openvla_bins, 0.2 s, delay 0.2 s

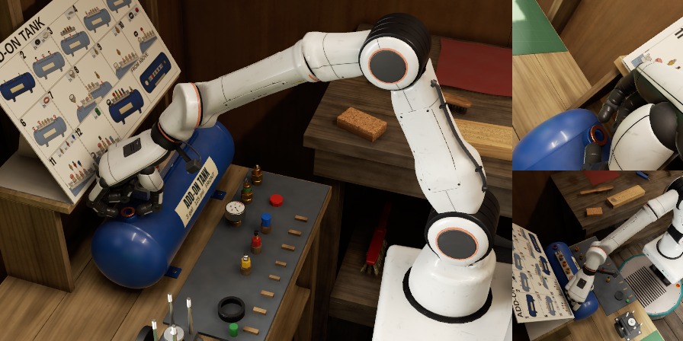R -264 91 1596, -9 75 66, -98 6 -20, 19, tips 24 38 155, 24 95 156, 9 62 105, -14 57 94, -31 56 84. Base. Camera 1263, 1 -78 -63

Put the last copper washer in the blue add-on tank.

128 128 128 128 128 128 21 128 130 128 128 126 128 128 128 128 128 128 128 128 128 128 128 128 128
